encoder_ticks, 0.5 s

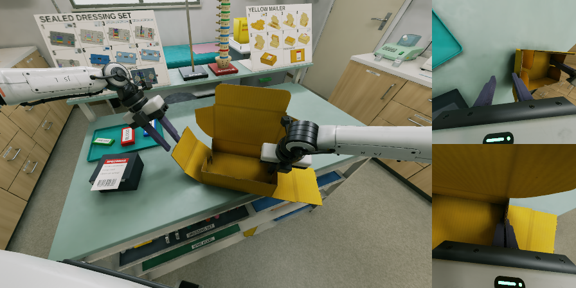R joints 94 29 -112 102 -112 64 -100, 523 -111 18, 35 1 -94, 1 -100 0, 2. L joints 103 56 -114 87 -55 66 -150, 498 248 93, -1 -47 -88, 19 -87 46, 47. Torso joints 326. Base. Camera 146 17 497, 68 15 -71, 21 -98 0
3122,2374,770,3206,777,2780,914,2,3215,2689,754,3036,1421,2802,343,47,326,0,0,2048

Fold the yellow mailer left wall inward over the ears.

3106,2365,762,3191,768,2769,916,0,3212,2587,771,3068,1404,2743,341,47,326,0,0,2048
